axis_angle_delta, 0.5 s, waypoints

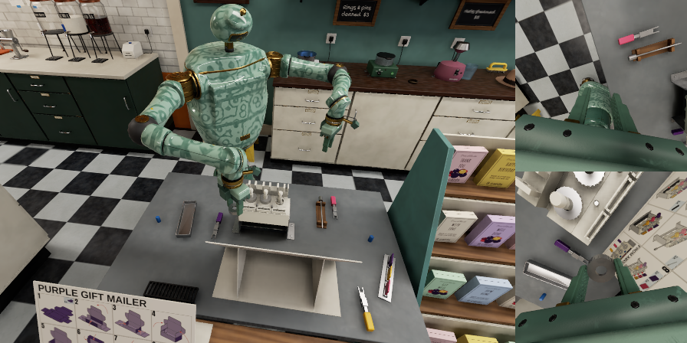R 513 -300 204, 0 0 -100, 99 11 0, 42. L 491 199 237, 0 0 -100, 25 -97 0, 34. Base. Camera 1007 -582 858, -60 46 -66, 61 80 1

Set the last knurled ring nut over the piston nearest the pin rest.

right position: 2.4 10.9 3.4; rotation: 0.01 0.00 1.00 42.0; gripper: 3.3
left position: 0.0 0.0 0.0
base: 0.0 0.0 0.0
